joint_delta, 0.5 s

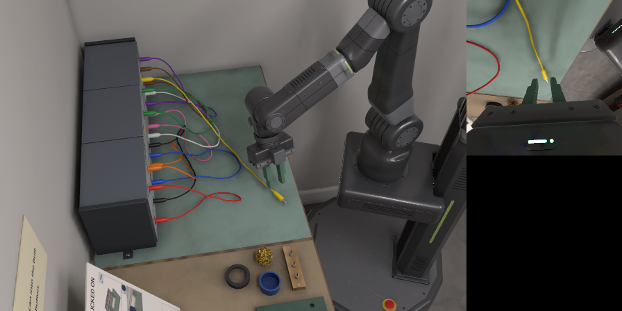R joints -39 20 98 22 65 -103, 347 251 55, -23 25 -94, -74 -67 0, 24. Torso joints 358. Base. Camera 263 1071 1130, 15 -63 -77, -97 -22 -1

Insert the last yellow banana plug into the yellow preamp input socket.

R491514517508463508500 B500500500
